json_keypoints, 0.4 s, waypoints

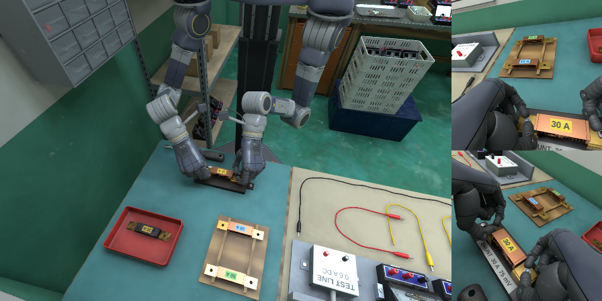R 459 -60 35, -20 32 -93, 85 52 0, 0, tips 18 36 107, 18 57 109, 7 44 74, -10 40 66, -21 39 60. L 462 37 37, 19 -32 -93, -86 -52 0, 0, tips 18 -36 107, 19 -57 109, 7 -43 74, -10 -40 65, -21 -39 59. Base. Camera 847 106 633, -62 -17 -77, -25 97 0
{"right": {"points": [482.9, -98.4, 146.6, 450.8, -65.1, 35.4, 467.9, -54.7, 35.4], "thumb": [17.5, 35.8, 106.9], "index": [18.4, 56.9, 109.1], "middle": [6.6, 43.8, 74.3], "ring": [-9.6, 39.9, 65.9], "little": [-21.0, 38.5, 59.7]}, "left": {"points": [439.0, 76.1, 148.5, 453.6, 32.3, 37.3, 470.7, 42.6, 37.3], "thumb": [17.5, -35.7, 107.1], "index": [18.7, -56.6, 108.5], "middle": [6.7, -43.0, 74.1], "ring": [-9.5, -40.2, 65.5], "little": [-21.1, -39.0, 59.4]}, "base": [0.0, 0.0, 0.000]}

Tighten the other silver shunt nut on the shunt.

{"right": {"points": [477.7, -100.1, 145.7, 450.8, -63.5, 34.2, 469.1, -55.3, 34.3], "thumb": [18.0, 39.3, 103.6], "index": [19.5, 50.8, 104.9], "middle": [6.6, 43.9, 70.8], "ring": [-9.6, 39.9, 63.0], "little": [-20.1, 38.9, 56.2]}, "left": {"points": [445.3, 78.2, 147.2, 453.1, 33.4, 35.7, 471.4, 41.4, 35.6], "thumb": [18.4, -41.0, 102.8], "index": [19.5, -49.8, 104.1], "middle": [6.7, -43.0, 71.1], "ring": [-9.5, -40.2, 62.6], "little": [-20.6, -39.1, 56.4]}}
